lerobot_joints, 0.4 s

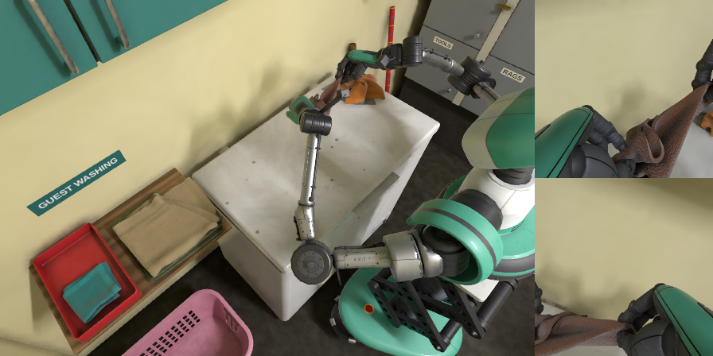R joints 89 32 -54 109 49 -89 71, 546 -26 1195, 26 31 -91, 96 -7 26, 0, tips 14 50 120, 21 58 126, 3 58 125, -13 50 122, -28 53 110. L joints 74 51 -44 110 71 -67 53, 548 106 1147, 9 -52 -85, -98 11 -17, 0, tips 16 -40 122, 16 -60 124, 7 -45 63, -10 -43 56, -22 -42 51. Torso joints 260. Base. Camera 69 690 1906, 44 -36 -83, -68 -73 -4
{"right_j1.pos": 89.4, "right_j2.pos": 32.2, "right_j3.pos": -54.3, "right_j4.pos": 109.0, "right_j5.pos": 49.1, "right_j6.pos": -88.8, "right_j7.pos": 71.3, "right_grip.pos": 0, "right_thumb_x.pos": 14.1, "right_thumb_y.pos": 49.6, "right_thumb_z.pos": 120.2, "right_index_x.pos": 21.3, "right_index_y.pos": 58.4, "right_index_z.pos": 126.2, "right_middle_x.pos": 2.7, "right_middle_y.pos": 58.0, "right_middle_z.pos": 125.3, "right_ring_x.pos": -12.7, "right_ring_y.pos": 50.4, "right_ring_z.pos": 121.7, "right_little_x.pos": -27.9, "right_little_y.pos": 53.3, "right_little_z.pos": 109.6, "left_j1.pos": 74.0, "left_j2.pos": 51.4, "left_j3.pos": -44.5, "left_j4.pos": 110.4, "left_j5.pos": 71.2, "left_j6.pos": -67.4, "left_j7.pos": 52.9, "left_grip.pos": 0, "left_thumb_x.pos": 15.7, "left_thumb_y.pos": -40.2, "left_thumb_z.pos": 122.2, "left_index_x.pos": 16.0, "left_index_y.pos": -59.6, "left_index_z.pos": 124.4, "left_middle_x.pos": 6.7, "left_middle_y.pos": -44.9, "left_middle_z.pos": 62.8, "left_ring_x.pos": -10.0, "left_ring_y.pos": -43.0, "left_ring_z.pos": 55.6, "left_little_x.pos": -21.8, "left_little_y.pos": -41.6, "left_little_z.pos": 51.0, "t1.pos": 259.5, "forward.pos": 0.0, "left.pos": 0.0, "turn_left.pos": 0.0}

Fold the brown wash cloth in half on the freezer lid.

{"right_j1.pos": 94.1, "right_j2.pos": 30.6, "right_j3.pos": -56.2, "right_j4.pos": 107.5, "right_j5.pos": 48.8, "right_j6.pos": -91.7, "right_j7.pos": 69.9, "right_grip.pos": 0, "right_thumb_x.pos": 21.1, "right_thumb_y.pos": 79.1, "right_thumb_z.pos": 101.2, "right_index_x.pos": 19.3, "right_index_y.pos": 31.6, "right_index_z.pos": 113.6, "right_middle_x.pos": 4.4, "right_middle_y.pos": 46.0, "right_middle_z.pos": 119.1, "right_ring_x.pos": -12.7, "right_ring_y.pos": 50.4, "right_ring_z.pos": 121.7, "right_little_x.pos": -27.9, "right_little_y.pos": 52.3, "right_little_z.pos": 109.6, "left_j1.pos": 73.0, "left_j2.pos": 51.3, "left_j3.pos": -43.8, "left_j4.pos": 110.2, "left_j5.pos": 72.0, "left_j6.pos": -66.0, "left_j7.pos": 53.7, "left_grip.pos": 0, "left_thumb_x.pos": 20.4, "left_thumb_y.pos": -75.0, "left_thumb_z.pos": 102.0, "left_index_x.pos": 23.7, "left_index_y.pos": -20.7, "left_index_z.pos": 101.3, "left_middle_x.pos": 6.6, "left_middle_y.pos": -44.1, "left_middle_z.pos": 63.3, "left_ring_x.pos": -10.1, "left_ring_y.pos": -43.3, "left_ring_z.pos": 55.4, "left_little_x.pos": -21.4, "left_little_y.pos": -41.3, "left_little_z.pos": 51.4, "t1.pos": 259.2, "forward.pos": 0.0, "left.pos": 0.2, "turn_left.pos": 0.0}
